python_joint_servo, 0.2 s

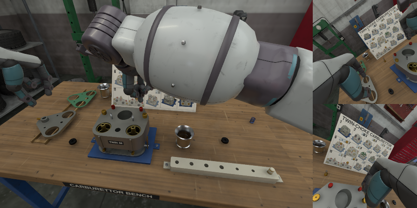R joints 132 29 -85 102 62 -97 88, 793 -19 999, -2 0 -100, 95 -32 -2, 0, tips 31 56 101, 25 64 155, 8 54 94. L joints 128 65 -72 120 72 -85 51, 702 280 1044, 0 1 -100, -100 2 0, 23, tips 21 -28 154, 23 -88 155, 8 -54 93. Torso joints 302. Camera 385 -147 1284, 80 14 -59, 16 -99 -1
right.servo_j([2.308, 0.509, -1.481, 1.788, 1.077, -1.701, 1.536])
right.gripper.move(0.000)
right.move_thumb(0.031, 0.056, 0.101)
right.move_index(0.025, 0.064, 0.155)
right.move_middle(0.008, 0.054, 0.094)
left.servo_j([2.228, 1.139, -1.252, 2.090, 1.250, -1.483, 0.899])
left.gripper.move(0.023)
left.move_thumb(0.021, -0.028, 0.154)
left.move_index(0.023, -0.088, 0.155)
left.move_middle(0.008, -0.054, 0.093)
torso.move(0.302)

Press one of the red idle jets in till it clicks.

right.servo_j([2.298, 0.528, -1.488, 1.830, 1.051, -1.701, 1.560])
right.move_thumb(0.030, 0.055, 0.100)
right.move_index(0.025, 0.062, 0.154)
right.move_middle(0.008, 0.054, 0.093)
left.move_index(0.022, -0.088, 0.155)
